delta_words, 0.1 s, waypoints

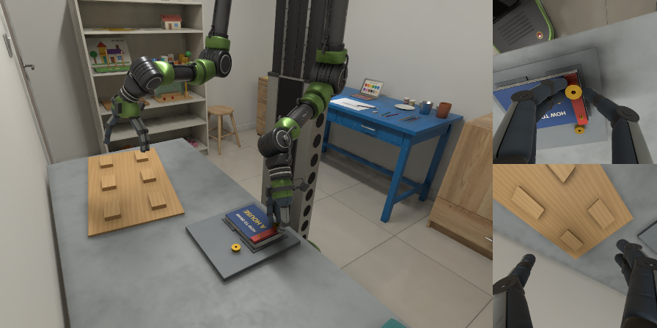R -378 387 875, -9 98 -17, 96 5 -26, 122, tips 0 -70 146, 12 69 147, -12 69 147. L 104 544 681, 0 100 1, 26 1 -97, 24, tips 0 20 145, 12 -20 147, -12 -22 147. Base. Camera 611, 1 46 89, 100 -2 0

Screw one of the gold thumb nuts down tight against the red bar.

R right 0 tipaway 0 close 1t500501500i500499500m500499500 L ccw 51 open 6t500504500i500497500m500499500 B500500500
